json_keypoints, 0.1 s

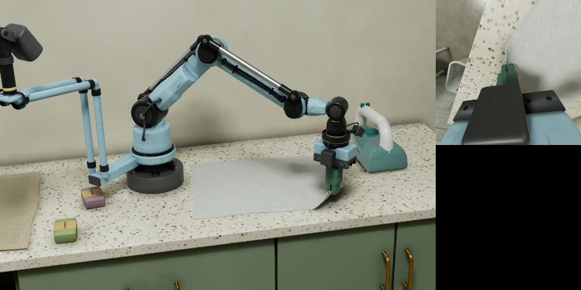R 477 129 42, -2 0 -100, -100 5 2, 3. Camera 1200 -1375 844, -54 75 -38, 82 57 -4
{"arm": {"points": [480.1, 129.0, 162.0, 488.9, 128.2, 41.8, 465.8, 129.4, 42.3]}}

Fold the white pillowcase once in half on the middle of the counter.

{"arm": {"points": [464.2, 122.6, 200.0, 474.0, 121.8, 79.8, 448.8, 123.0, 80.3]}}
